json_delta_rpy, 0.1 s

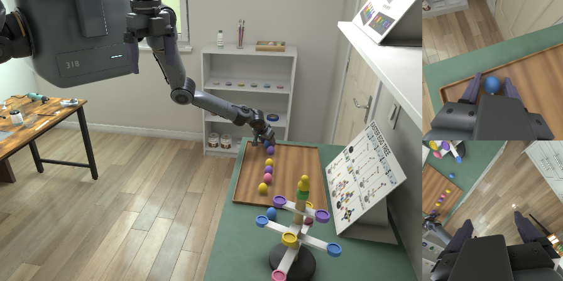R 316 55 601, 0 0 -100, 0 -100 0, 94. L 134 775 32, -7 57 -82, 99 13 0, 50. Base. Camera 1025 -349 816, -67 56 -48, 65 76 -1

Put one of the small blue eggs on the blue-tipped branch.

{"left": {"position": {"x": 0.3, "y": 0.0, "z": -0.5}}}
